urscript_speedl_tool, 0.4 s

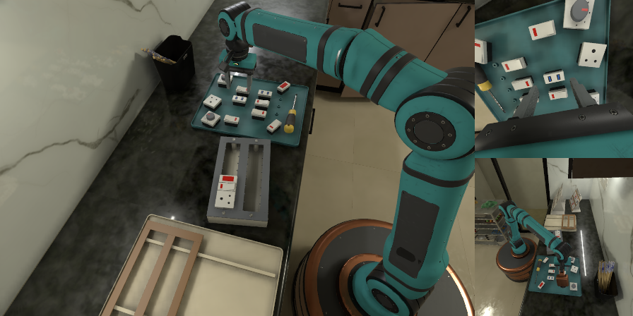R -11 599 719, 0 100 0, -97 0 26, 62. Base. Camera 692, -2 82 57, 100 3 0

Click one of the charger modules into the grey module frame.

speedl(in_tool([-0.001, 0.000, 0.010, 0.00, 0.00, 0.00]), a=5)
rq_move(112)
set_base([0.000, 0.000, 0.000])
